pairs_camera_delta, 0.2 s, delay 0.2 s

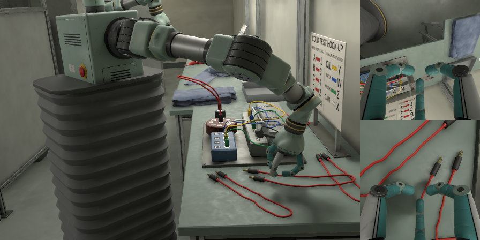R 293 164 1147, -23 90 38, 58 -19 79, 26, tips 0 -21 132, 18 11 132, -18 11 133. L -65 -346 1749, 25 85 46, -29 -39 88, 25, tips 0 21 133, 18 -11 133, -18 -10 132. Base. Camera 561, -8 -95 -29

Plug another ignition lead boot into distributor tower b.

R: position x=-12 y=+0 z=-1 rotation rx=-6.3 ry=+22.8 rz=+17.7 grip=+1 thumb thumb_x=+0 thumb_y=+0 thumb_z=+0 index index_x=+0 index_y=+0 index_z=+0 middle middle_x=+0 middle_y=+0 middle_z=+0 | L: position x=+0 y=+0 z=+0 grip=+1 thumb thumb_x=+0 thumb_y=+1 thumb_z=+0 index index_x=+0 index_y=+0 index_z=+0 middle middle_x=+0 middle_y=+0 middle_z=+0 | base forward=+0 left=+0 turn_left=+0.0
